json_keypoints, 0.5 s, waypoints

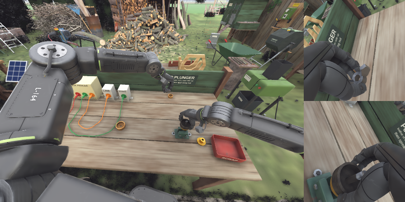R 461 -78 114, 0 0 -100, 70 72 0, 50, tips 13 8 104, 20 70 105, 5 70 105, -8 33 51, -17 33 46. L 590 51 212, 0 0 -100, -77 64 0, 14, tips 13 -24 104, 20 -51 105, 5 -50 105, -9 -36 47, -18 -35 43. Base. Camera 133 20 571, 69 18 -70, 25 -97 0
{"right": {"points": [461.3, -77.5, 234.3, 436.9, -102.6, 114.3, 485.4, -52.6, 114.2], "thumb": [12.9, 7.8, 104.5], "index": [20.0, 70.3, 105.5], "middle": [4.8, 69.7, 105.2], "ring": [-8.2, 33.4, 51.3], "little": [-17.3, 32.6, 46.4]}, "left": {"points": [589.6, 51.2, 332.2, 576.7, 62.2, 212.2, 602.8, 40.4, 212.2], "thumb": [12.6, -24.0, 104.3], "index": [20.0, -50.9, 105.5], "middle": [5.2, -50.3, 105.0], "ring": [-8.6, -36.4, 47.0], "little": [-18.1, -35.4, 42.6]}, "base": [0.0, 0.0, 0.000]}

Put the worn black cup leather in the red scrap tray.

{"right": {"points": [461.2, -77.2, 272.2, 442.2, -96.8, 152.2, 480.0, -57.8, 152.1], "thumb": [13.7, 20.2, 103.6], "index": [19.8, 65.6, 105.4], "middle": [4.8, 63.9, 103.8], "ring": [-8.1, 34.3, 48.1], "little": [-17.6, 33.6, 44.2]}, "left": {"points": [589.6, 51.4, 332.4, 582.1, 57.9, 212.4, 597.4, 45.0, 212.4], "thumb": [13.6, -33.8, 101.8], "index": [19.0, -45.4, 103.7], "middle": [5.1, -46.4, 103.8], "ring": [-8.8, -36.6, 46.8], "little": [-17.7, -35.4, 42.5]}, "base": [0.1, 0.1, 0.000]}
